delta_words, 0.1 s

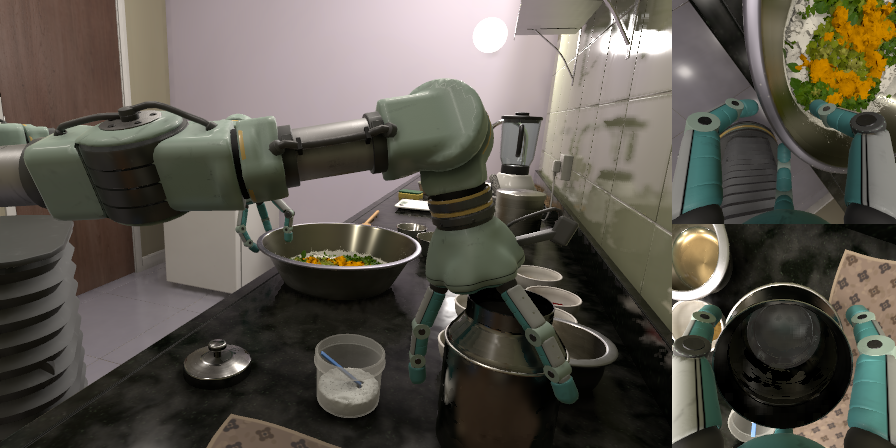R 174 235 415, 31 95 -2, -53 16 -83, 142, tips 0 -82 147, 71 41 147, -71 41 147. L -133 273 944, 32 94 -12, 88 -34 -32, 66, tips 0 41 147, 36 -21 146, -36 -21 146. Camera 341, 1 24 97, 100 -4 0

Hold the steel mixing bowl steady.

R left 2 down 1 tipaway 0t500500500 L right 0 open 1t500500500i500500500m500500500
